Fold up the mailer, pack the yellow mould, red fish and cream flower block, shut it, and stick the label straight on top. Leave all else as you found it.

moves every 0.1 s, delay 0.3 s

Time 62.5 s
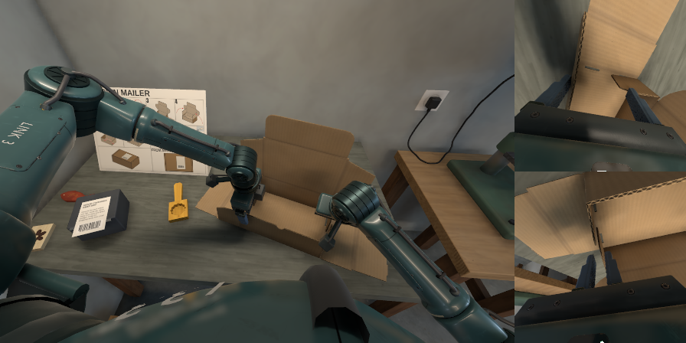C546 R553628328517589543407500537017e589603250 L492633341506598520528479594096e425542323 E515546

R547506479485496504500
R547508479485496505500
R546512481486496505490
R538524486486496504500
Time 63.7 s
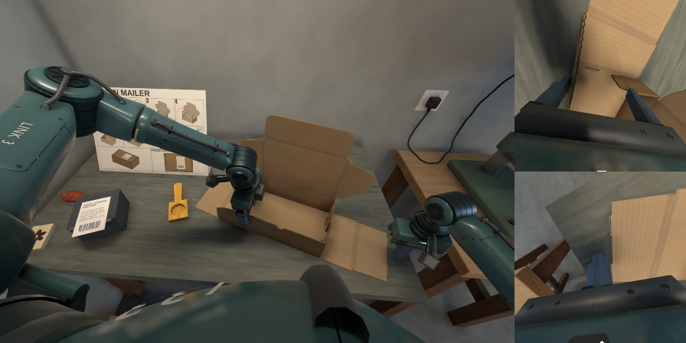C546 R595646310500600500403500525000e608594236 L492633341506598520528479594096e425542323 E515546

hold
hold
R497503503
R493501505
R491501506
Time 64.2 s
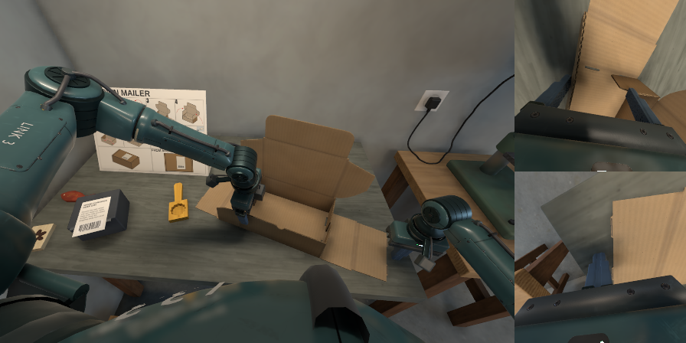C546 R595648310500600500403500525000e608595236 L492633341506598520528479594096e426542323 E515546

R493500505
R495500504
hold
R497500503
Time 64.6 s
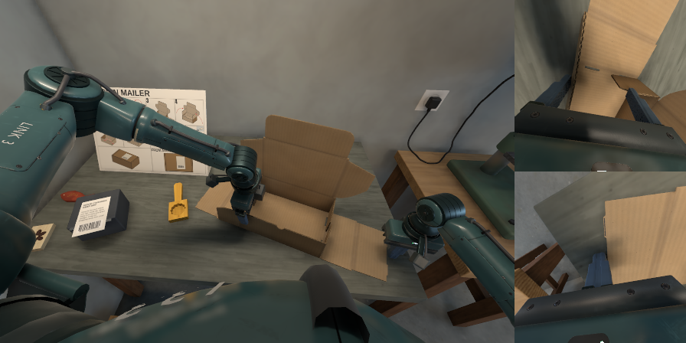C546 R592648311501600500403501525000e607595238 L492633341506598520528479594096e425542323 E515546

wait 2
R497498503504500501500
R496494503508500503500
R495491503514500507500
R494489503518502512500
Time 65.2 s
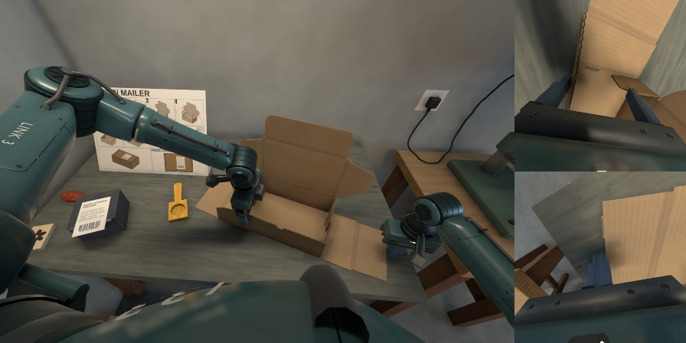C546 R592648311501600500403501525000e606595238 L492633341506598520528479594096e425542323 E515546

R491486503514510516500
R488484504506516518500
R484485505502511517500
R482486507501503516500
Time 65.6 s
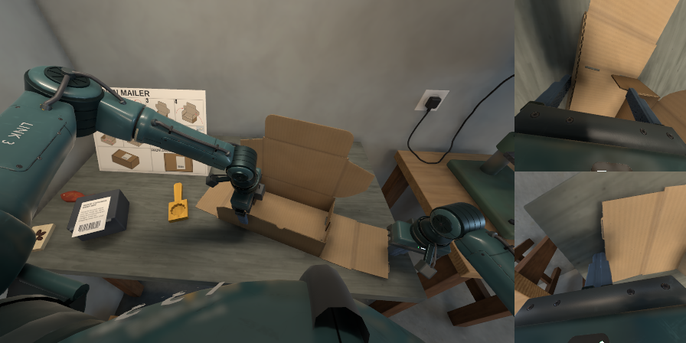C546 R591645312492598519404488526000e609595228 L492633341506598520528479594096e425542323 E515546

R479490509498497514500
R478493510496494510512
R481485510498495505500
R484475510501498503527
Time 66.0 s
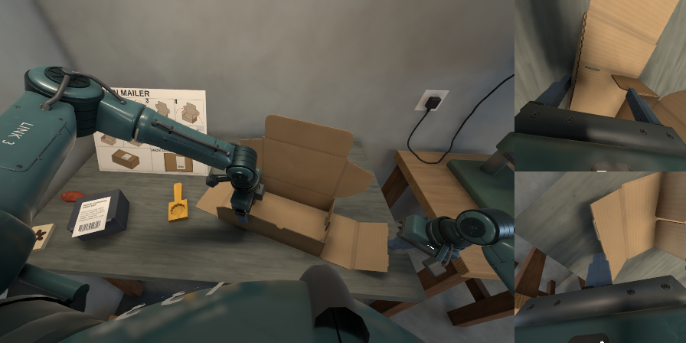C546 R587637313473592527415464539000e609596225 L492633341506598521528479594097e425542323 E515546

R482472511505501501500
R482475512507503500500
R488485509505502500500
hold
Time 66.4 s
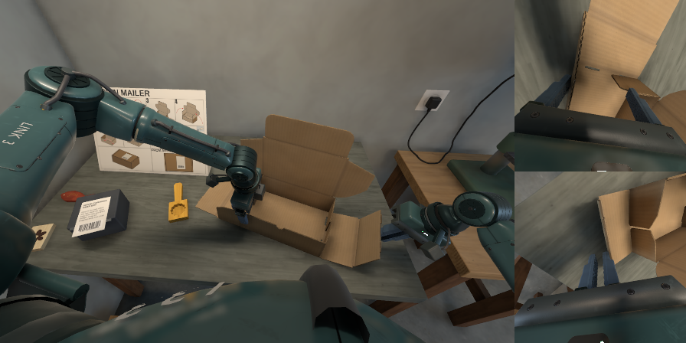C546 R579630317463590523417457535016e607596231 L492633341506598520528479594097e425542323 E515546

hold
hold
R489495509504502501515
R478491516508504501530
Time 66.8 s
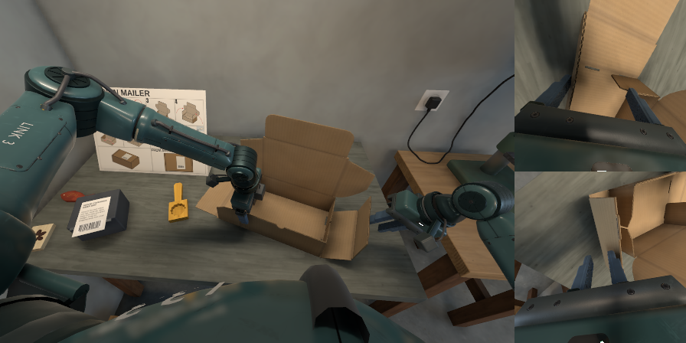C546 R574623319464588530417455534027e607597233 L492633341506598521528479594096e425542323 E515546

R474495516508505500500
R475501515508505499531
R477508514507505498500
R480514512506504498524
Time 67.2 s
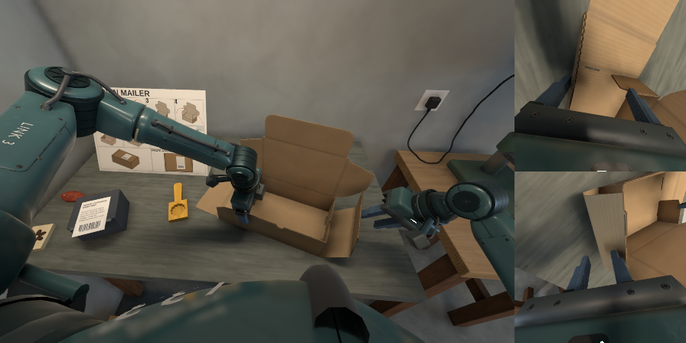C546 R569620323464586536419452533041e605598234 L492633341506598521527479594096e425542323 E515546

R483518509504502498500
R485519507501500499492
R484515507499500500492
R482510508499500500492
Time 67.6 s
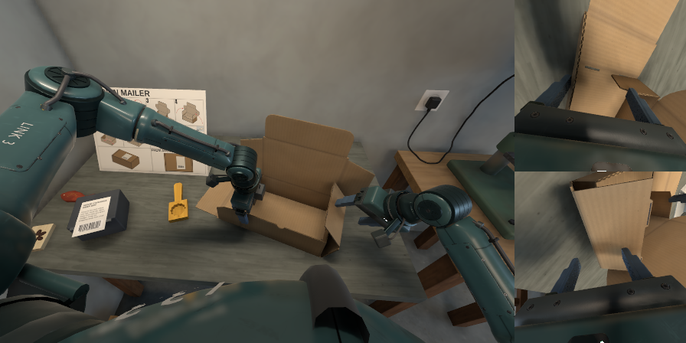C546 R559623328469582549420450533077e598603235 L492633341506598521527479594096e425542323 E515546

R482506509499500498492
R483505508498499495494
R485507507495499490500
R487509506493500485500
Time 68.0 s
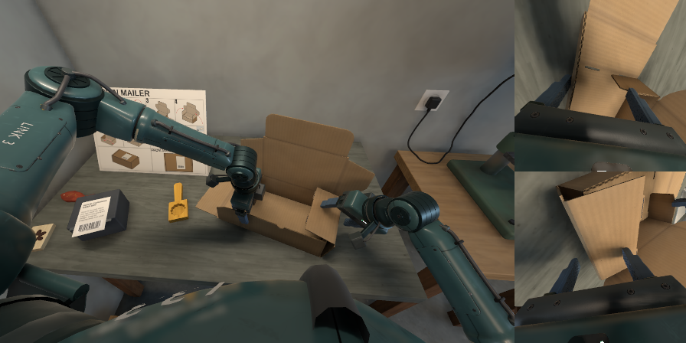C546 R551628331469581550420450533074e592606237 L492633341506598521528478594096e425542323 E515546

R491512505493500483495
R495514503493499483500
R499516501492499484492
R501518500492500484500
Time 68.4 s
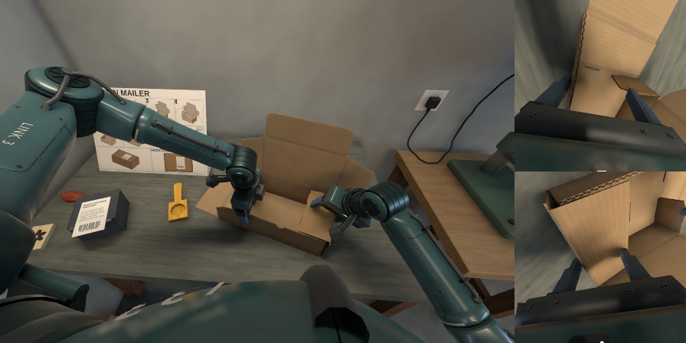C546 R546630334483588545414465536069e587606246 L492633341506598521528478593097e425542323 E515546

R503518500494500484492
R506516499496500483500
R508513498496499485492
R510512497495500488500
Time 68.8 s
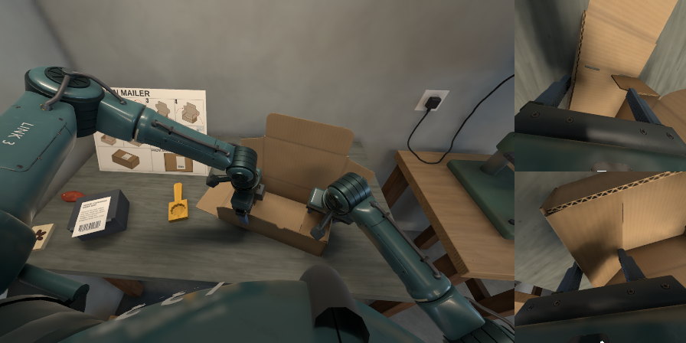C546 R545635334507594534408493538059e582603255 L493633341506598521528478593097e425542323 E515546

R506510498496500492493
R505507499497500494500
R502505500498499496495
R502504500
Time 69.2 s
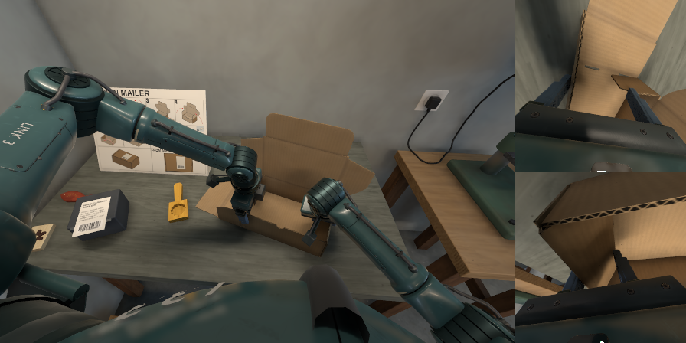C546 R549640332528591529409516538045e579602259 L493633341506598521528478593097e425542323 E515546

R504503499499500500492
R507502497499500501500
R506501498500500503492
R505500499501501503500
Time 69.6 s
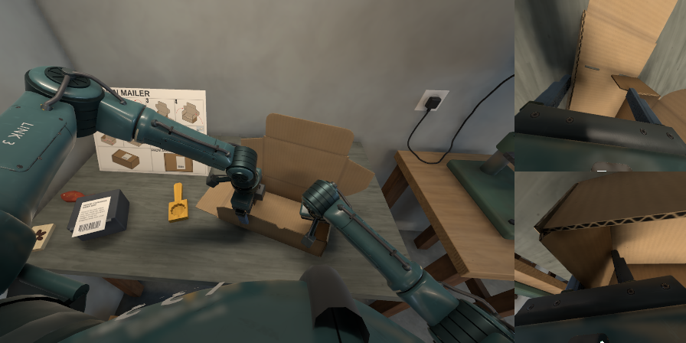C546 R550641332534590528410522537039e578602259 L493633341506598521528478593097e425542323 E515546

R505501499500501502492 L497512497495499502500
R504502500500501501500
R504503500499500500492
hold
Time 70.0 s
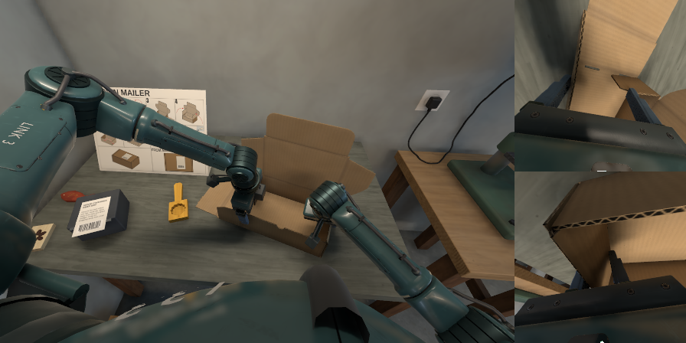C547 R551641331528591530409516537030e580603257 L493633341507598521528478593097e425542322 E515546

hold
hold
R501503501498501495511
R498504502497501493500
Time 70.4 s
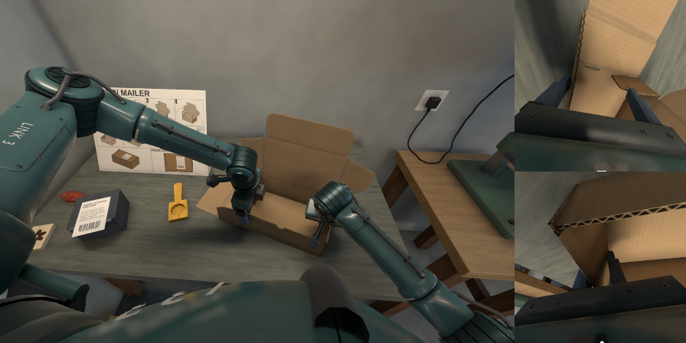C546 R551641331525592531408512537024e581603256 L493633341506598521528478593097e425542323 E515546

R499504502496500492500
R502501501497500493492e497495509
R504500500499500497500
R505500500500500501500
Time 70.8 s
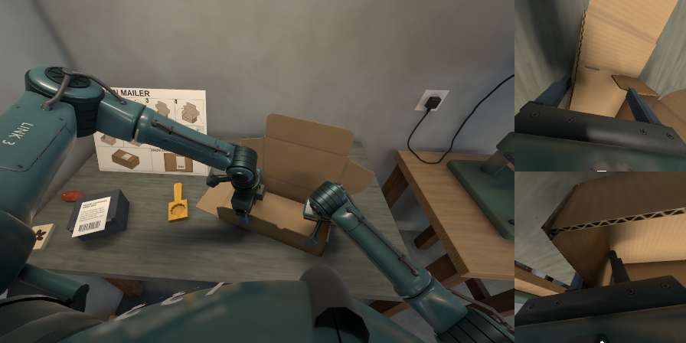C546 R550642332529591529409517538036e579603257 L493633341506598521528478593097e425542323 E515546

R504500500501500503492
R503498500501500504500
R503500500500501503492
R503502500500501501500
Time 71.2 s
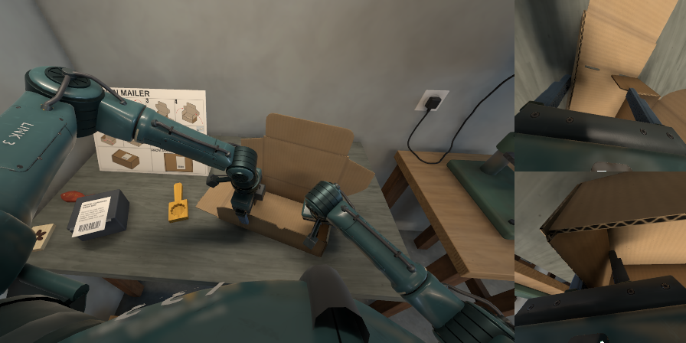C546 R551642331532591528409520537031e580602258 L493633341506598521528478593097e425542322 E515546

R503502500500500499492
hold
hold
hold
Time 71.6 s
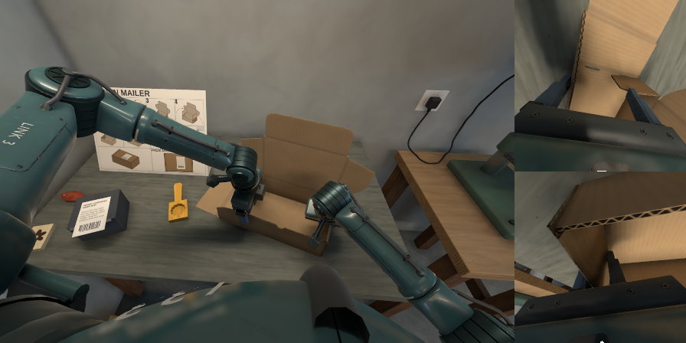C546 R551641331525592530408513538024e582603256 L493633341506598521528478593097e425542322 E515546

R502507500499501499500
R502511500
R501516500499500499500
R501521500499500499500
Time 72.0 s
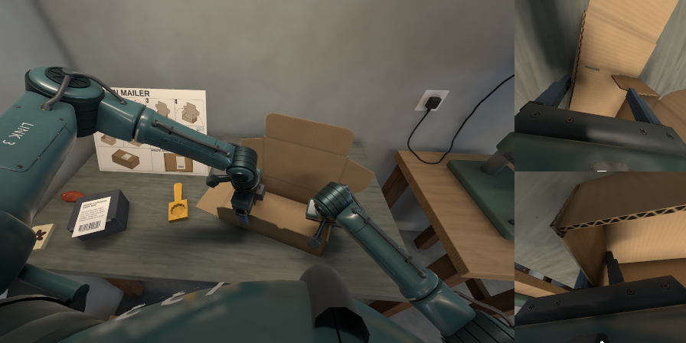C547 R551641331525592530408513537021e582603256 L493633341506598521528478593097e425542322 E515546

R500522500
R500522500498500499506
R500521500
hold
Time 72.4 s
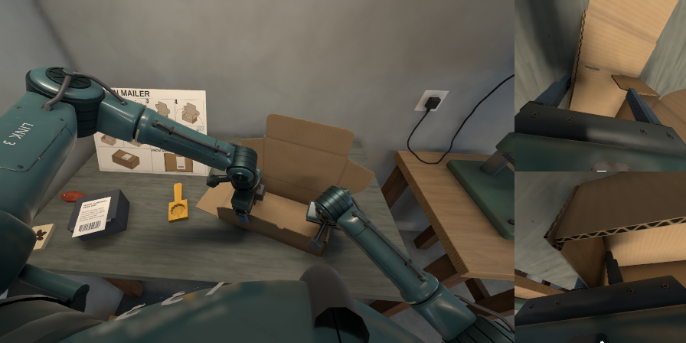C546 R552644332524592532408511538020e582604255 L493633341506598521528478593097e425542323 E515546

hold
R500519501
R500519501500500497506
hold
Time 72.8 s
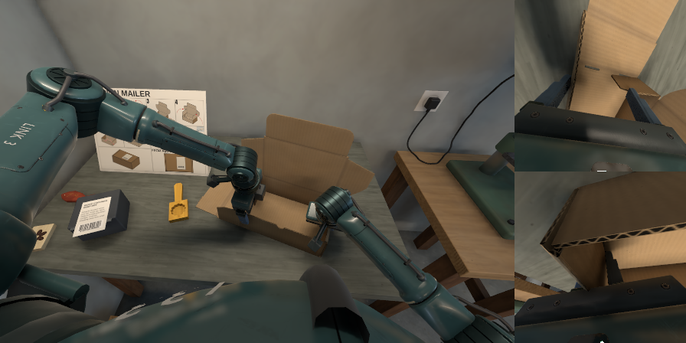C546 R552646332523593530408510538019e582604255 L493634342506598521528478593097e426542323 E515546

hold
hold
R500520502
R500521502
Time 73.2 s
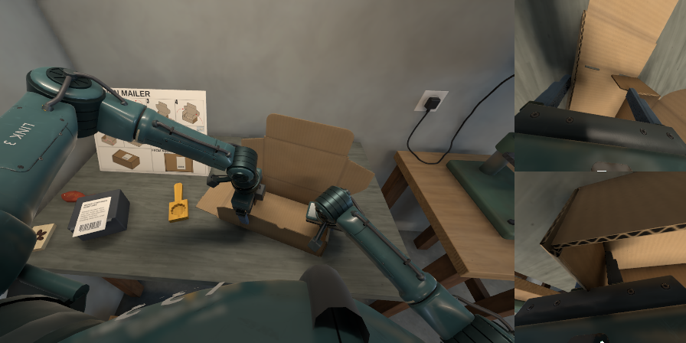C546 R552645332523593530408511538019e582604255 L493633342506598521528478593097e426542323 E515546

R500522502
hold
hold
hold
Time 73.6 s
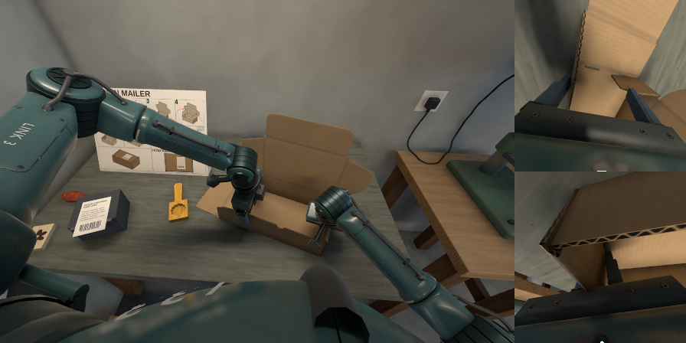C546 R552646332523593530408511538019e582604255 L493633342506598521528478593097e426542323 E515546

hold
R498512502500499497510
R497503503500499496511
R497495503500500494500
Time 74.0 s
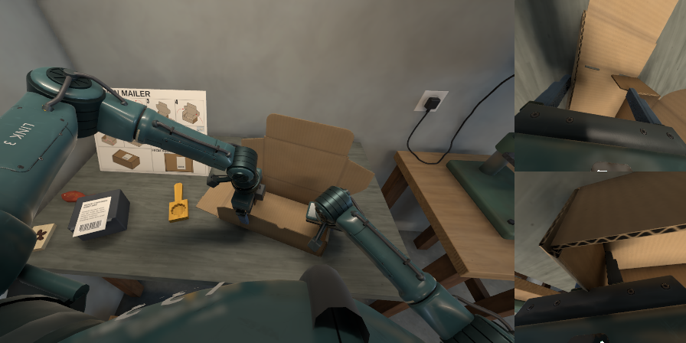C546 R552646332523593530408511538019e582604255 L493633342506598521528478593097e426542323 E515546

R498491503499500492500
R500492503499500492500
R501496502499500494492
R502498501
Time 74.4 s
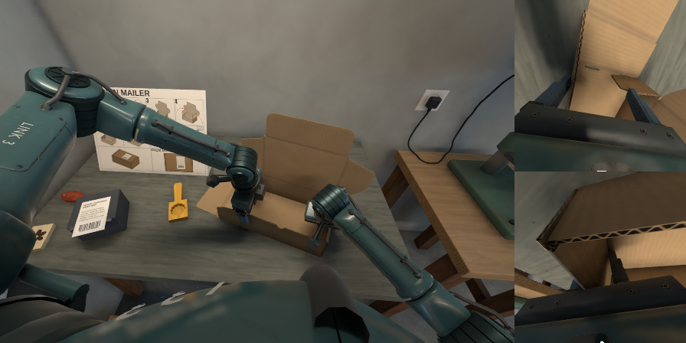C547 R551644331527592528409515537030e580603256 L493633341506598521528478593097e425542322 E515546

R502498500501500501500
R500498501502500504492
R499498501502500505500
R499499502501500504492
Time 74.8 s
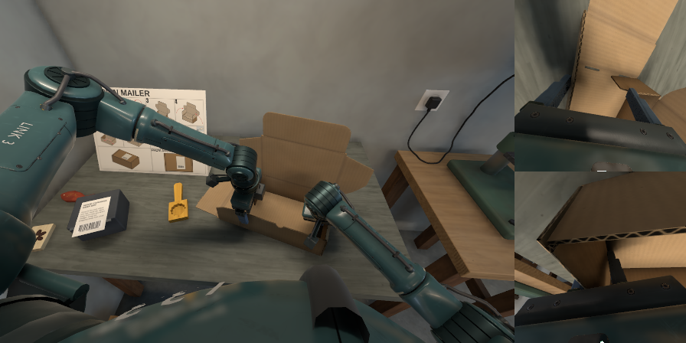C546 R552642331534590526410523537024e579602258 L492633341506598521528478594097e425542322 E515546

R500501501
R500501501500500500494
hold
hold
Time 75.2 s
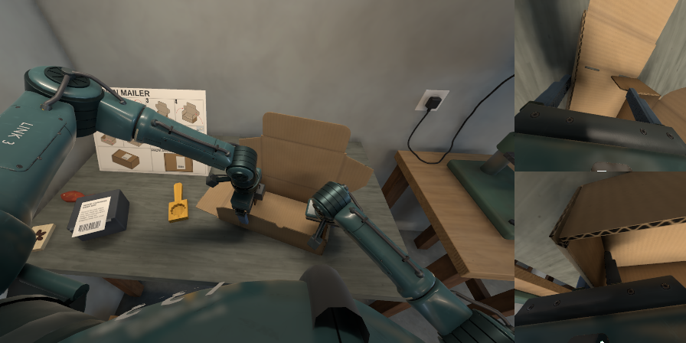C547 R552641331527592529409514538015e581603256 L492633341506598521528478594097e425542322 E515546

R500506501e501499503
R500511501499501499500
R499515501500500499509
R499517501499500498500 L497512497
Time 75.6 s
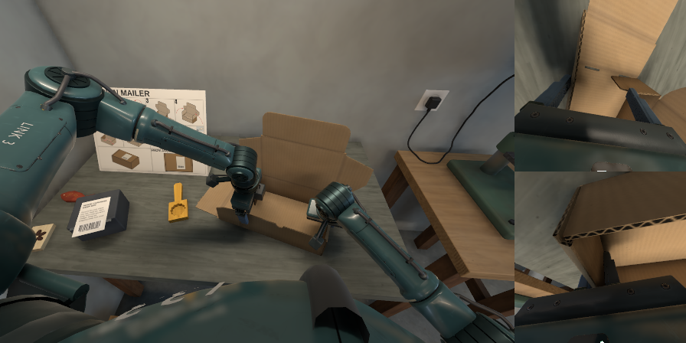C547 R552642331524592530408512537013e582603255 L492633341506598521528478594097e425542322 E515546

R498518500
R498521500
R498521500
hold
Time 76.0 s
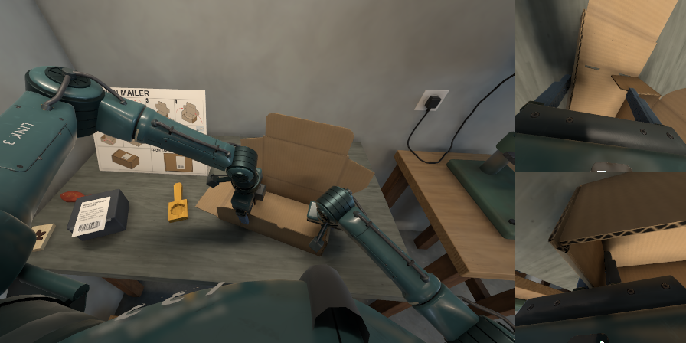C546 R552644332523592532408510537015e583603255 L493633341506597521528478593097e425542323 E515546

hold
hold
R498521501
R498523501
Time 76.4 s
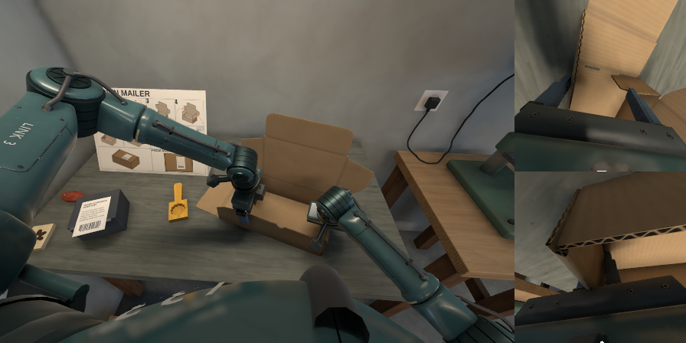C546 R552645332522593530408510537015e582603255 L493633342507597521528478593097e426542323 E515546

hold
hold
hold
hold
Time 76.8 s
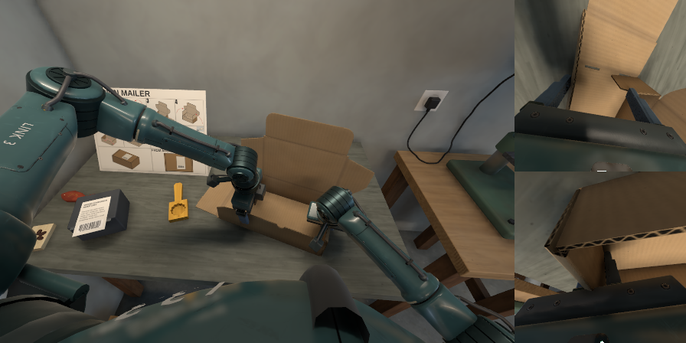C546 R552646332522593530408510537015e582604255 L493633342507597521528478593097e426542323 E515546

hold
R498512501500501495510
R497502502499501495511
R497494502499500493500
R500491502499500491500
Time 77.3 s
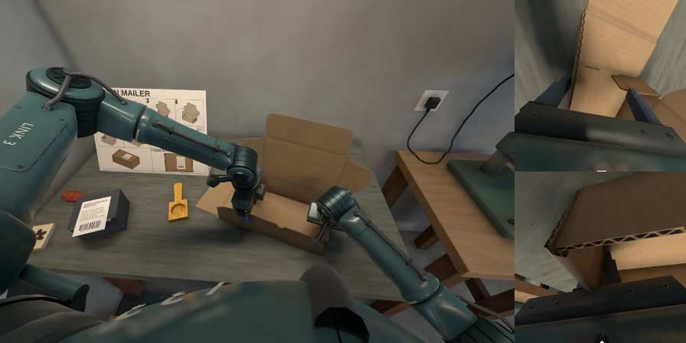C546 R552646332522593530408510537015e582604255 L493633342507597521528478593097e426542323 E515546

R501492502499500492500
R501497501499501493492
R502499500
R500499500500500501500
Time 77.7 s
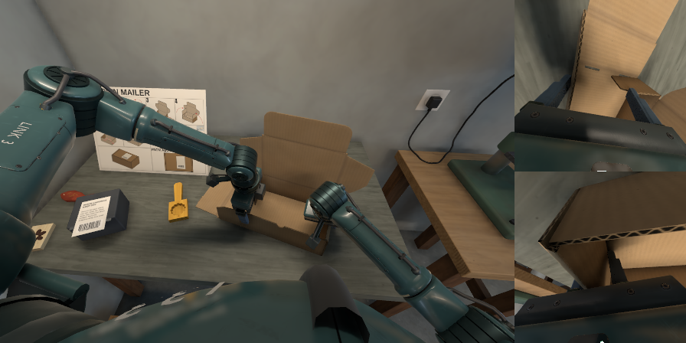C547 R551642331530591528409518537027e580603257 L493633341506598521528478594097e425542322 E515546

R498499501501500503492
R498498501502500504500
R499499501502500503500
R499500501501500501493
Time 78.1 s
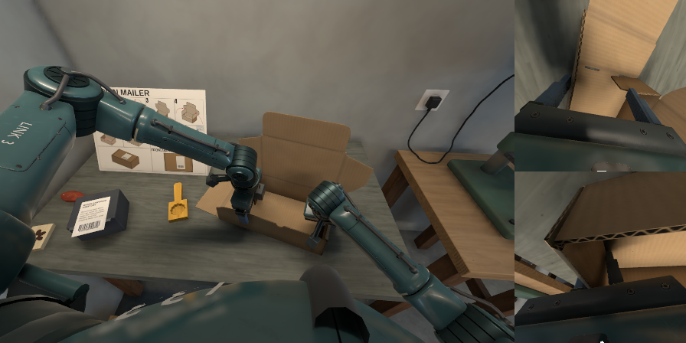C547 R552641331531591527409520537019e580602258 L492633341506598521528478594097e425542322 E515546

hold
hold
hold
R500505500499501498500
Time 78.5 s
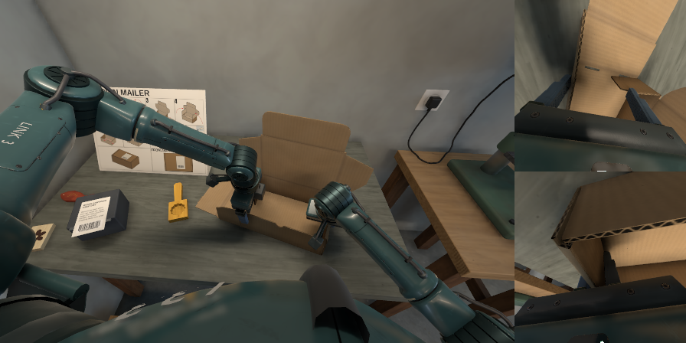C546 R552641331525592530408513537013e582603256 L492633341506598521528478594097e425542322 E515546

R500510500499501499509
R499515500499500499500
R499517501
R498518500499500499500
R498521500
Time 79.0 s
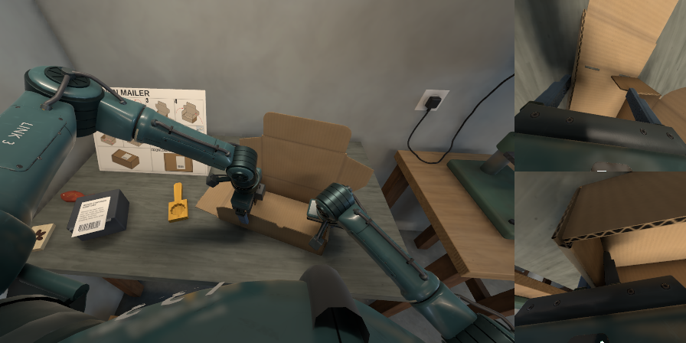C546 R552643331524592531408511538014e582603255 L493633341506598521528478593097e425542323 E515546

R498521500
hold
hold
R499521501
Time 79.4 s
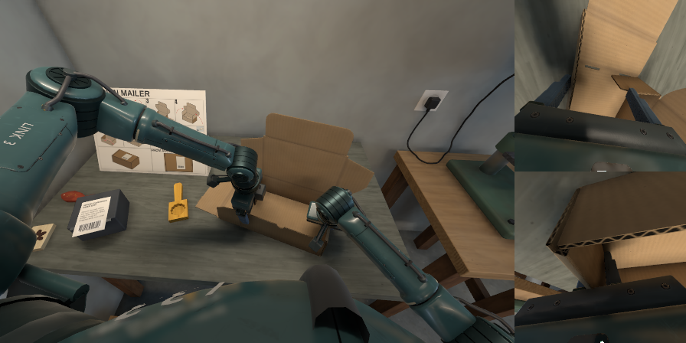C546 R552645332523592531408510538015e582604255 L493633342506597521528478593097e426542323 E515546

R499523501
hold
hold
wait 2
R499522501
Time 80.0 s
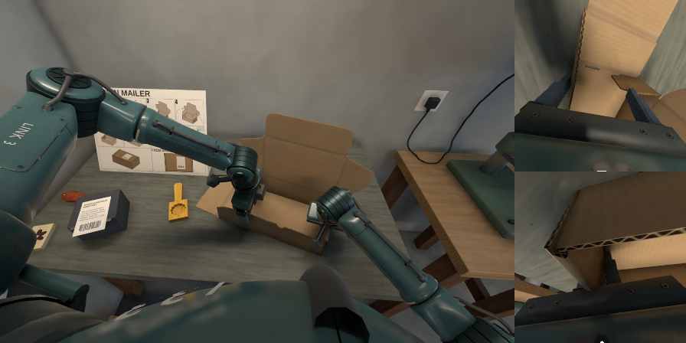C546 R552646332522593530408510538015e582604255 L493633342507597521528478593097e426542323 E515546

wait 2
R501515502499500495500e498499503
R502508503499500494500
R502502504
R502498503500500495500
R501498503500500495500
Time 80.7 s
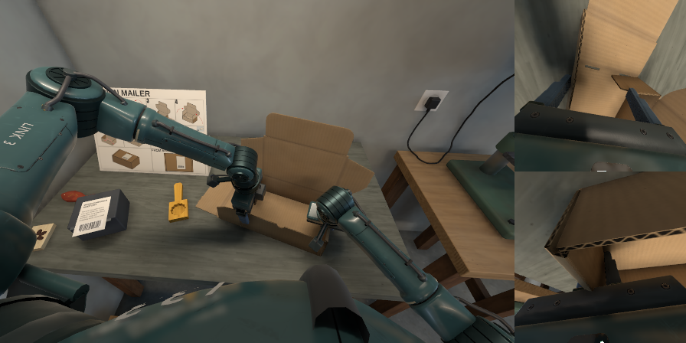C546 R552646332523593529408511537015e582604255 L493633342507597521528478593097e425542323 E515546

R501501503
R501506502
R502511501
R502513501
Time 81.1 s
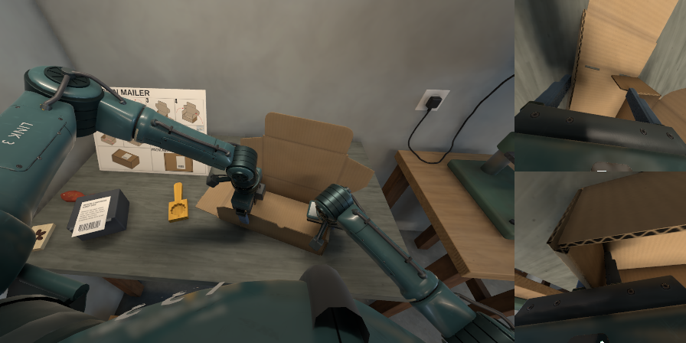C546 R552644331524592529408513537016e582603255 L493633341507598521528478594097e425542322 E515546

R503516501
R503519500
R503521500
hold
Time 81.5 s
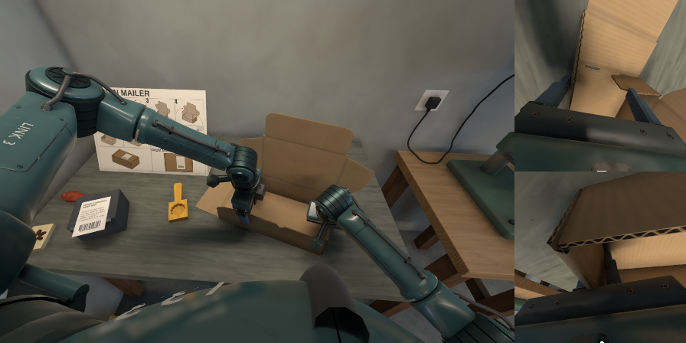C546 R552645332524592530408512536016e582603255 L493633341507598521528478593097e426542323 E515546

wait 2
R504521499499501496509
R506521499
R506522499
R507523498
